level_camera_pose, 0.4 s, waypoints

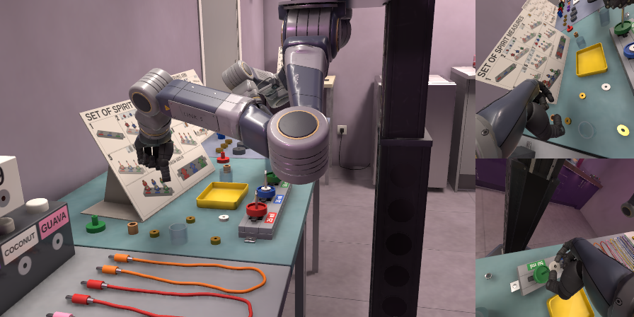R 84 333 1161, 9 100 5, 52 0 -86, 9, tips 18 30 106, 18 63 108, 6 45 63, -10 43 56, -22 41 51. L -172 314 924, 0 100 0, 25 0 -97, 17, tips 17 -24 107, 17 -69 108, 6 -43 74, -10 -40 66, -22 -39 60. Base. Camera 447, -1 28 96, 100 4 0
R521583540509600505552500414009t500500500i500500500m500500500r500500500l500500500 L457579481500600500525500403017t500500500i500500500m500500500r500500500l500500500 B500500500

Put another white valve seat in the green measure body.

R521586540509599505551500414000t500503498i501494497m500499501 Lt500500499r500501501
